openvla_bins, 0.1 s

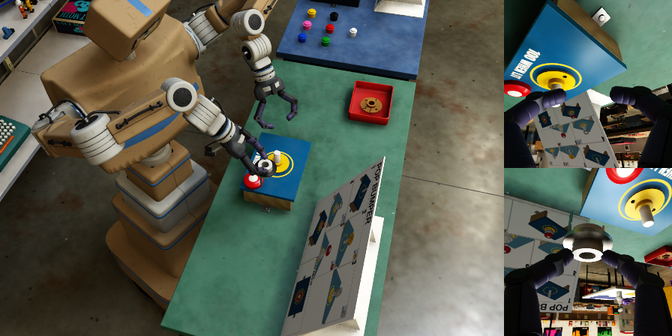R 30 -13 1283, 61 48 63, -2 -79 62, 31, tips 0 -25 146, 0 23 146. L 86 -128 1467, 32 87 38, 87 -43 25, 45, tips 0 31 130, 0 -30 131. Base. Camera 1215, -4 -61 -79

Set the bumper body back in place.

134 116 140 127 123 122 34 128 128 128 128 128 128 135 118 132 128 135 139 92 128 128 128 128 128 128 128 128 128
